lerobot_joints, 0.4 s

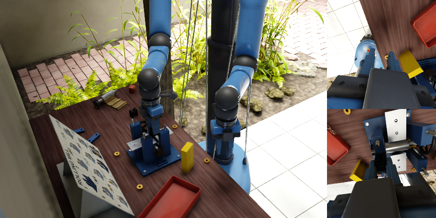R joints -31 25 75 0 -100 54, 517 45 979, 0 1 -100, -40 -92 -1, 24. L joints 15 6 100 0 -106 25, 457 316 963, 0 0 -100, 64 -77 0, 30. Torso joints 828. Base. Camera 1221 696 1778, -61 -52 -60, -60 79 -7
{"right_j1.pos": -30.7, "right_j2.pos": 25.3, "right_j3.pos": 75.5, "right_j4.pos": 0.3, "right_j5.pos": -100.4, "right_j6.pos": 54.2, "right_grip.pos": 26, "left_j1.pos": 15.0, "left_j2.pos": 5.8, "left_j3.pos": 100.2, "left_j4.pos": 0.1, "left_j5.pos": -105.8, "left_j6.pos": 24.9, "left_grip.pos": 32, "t1.pos": 827.5, "forward.pos": 0.0, "left.pos": 0.0, "turn_left.pos": 0.0}

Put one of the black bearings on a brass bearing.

{"right_j1.pos": -30.7, "right_j2.pos": 25.4, "right_j3.pos": 66.8, "right_j4.pos": 0.3, "right_j5.pos": -91.8, "right_j6.pos": 54.2, "right_grip.pos": 0, "left_j1.pos": 15.0, "left_j2.pos": 5.8, "left_j3.pos": 100.2, "left_j4.pos": 0.1, "left_j5.pos": -105.8, "left_j6.pos": 24.9, "left_grip.pos": 32, "t1.pos": 827.6, "forward.pos": -0.1, "left.pos": -0.2, "turn_left.pos": 0.0}
